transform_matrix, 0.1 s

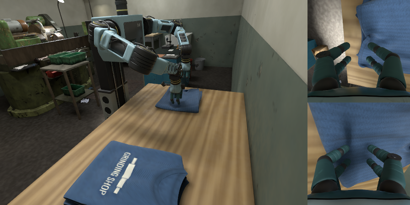R 360 29 50, -1 25 -97, -6 97 25, 39, tips 19 -28 131, 19 27 131, -19 27 131, -19 -28 131. L 352 274 103, -2 18 -98, 7 -98 -18, 38, tips 19 27 131, 19 -27 131, -19 -27 131, -19 27 131. Base. Camera 633 -865 536, -39 79 -47, 91 41 -6
right matrix: -0.998 -0.063 -0.015 0.360 -0.065 0.965 0.253 0.029 -0.002 0.254 -0.967 0.050; gripper: 0.039; thumb: 0.019 -0.028 0.131; index: 0.019 0.027 0.131; middle: -0.019 0.027 0.131; ring: -0.019 -0.028 0.131
left matrix: 0.997 0.068 -0.020 0.352 0.071 -0.982 0.176 0.274 -0.007 -0.177 -0.984 0.103; gripper: 0.038; thumb: 0.019 0.027 0.131; index: 0.019 -0.027 0.131; middle: -0.019 -0.027 0.131; ring: -0.019 0.027 0.131
base: 0.000 0.000 0.000

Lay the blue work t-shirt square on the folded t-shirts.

right matrix: -0.998 -0.063 -0.017 0.359 -0.065 0.966 0.249 0.029 0.001 0.250 -0.968 0.061; index: 0.019 0.026 0.131; middle: -0.019 0.026 0.131
left matrix: 0.997 0.069 -0.017 0.384 0.070 -0.985 0.159 0.241 -0.006 -0.160 -0.987 0.105
